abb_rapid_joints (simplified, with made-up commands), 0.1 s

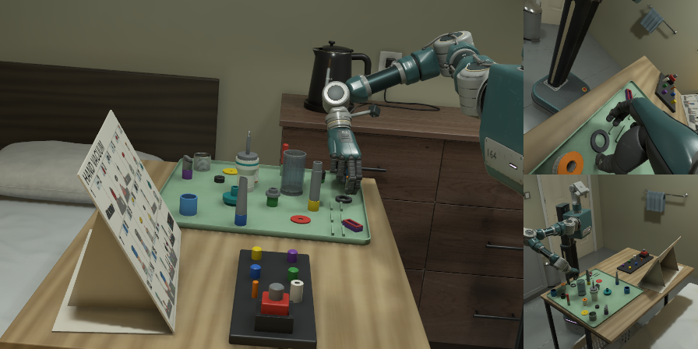R joints 73 111 -97 106 128 -74 -108, 236 -438 48, 0 0 -100, 1 100 0, 55, tips 15 12 124, 24 82 126, 6 82 126, -10 40 66, -22 39 59. Torso joints 648. Base. Camera 880 1192 615, -24 -92 -31, -97 23 7
MoveAbsJ [73.3,111.0,-97.5,105.9,127.6,-73.8,-108.5], v10, fine, tool0;
g_MoveTo 55.2;
Set_thumb [14.9,11.6,124.2];
Set_index [23.8,81.8,125.6];
Set_middle [6.0,81.9,125.6];
Set_ring [-9.8,40.2,66.0];
Set_little [-21.6,39.5,59.0];
Set_torso [647.6];
Set_base [0.0,0.0,0.0];

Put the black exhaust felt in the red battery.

MoveAbsJ [73.2,110.8,-97.7,105.8,127.6,-73.5,-108.6], v10, fine, tool0;
Set_thumb [15.0,11.2,124.2];
Set_index [23.8,81.6,125.6];
Set_middle [6.0,81.8,125.6];
Set_ring [-9.9,40.3,65.8];
Set_little [-21.3,39.4,58.7];
